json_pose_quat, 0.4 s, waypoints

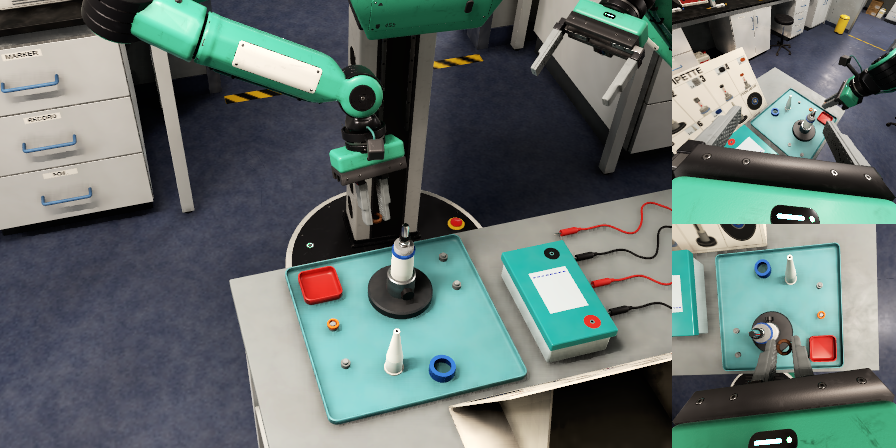R 521 -191 203, 40 7 -92, 18 -98 0, 20. L 512 107 422, 54 -68 -49, -79 -61 -3, 110. Camera 1448 -444 1191, -67 14 -73, 20 98 0
{"right": {"position": [0.521, -0.191, 0.203], "rotation": [0.020, -0.975, -0.088, -0.205], "gripper": 0.020}, "left": {"position": [0.512, 0.107, 0.422], "rotation": [0.212, 0.770, -0.390, 0.458], "gripper": 0.110}}

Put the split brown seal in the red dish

{"right": {"position": [0.490, -0.279, 0.113], "rotation": [0.009, -0.978, -0.050, -0.205], "gripper": 0.014}, "left": {"position": [0.512, 0.106, 0.422], "rotation": [0.211, 0.770, -0.389, 0.459]}}
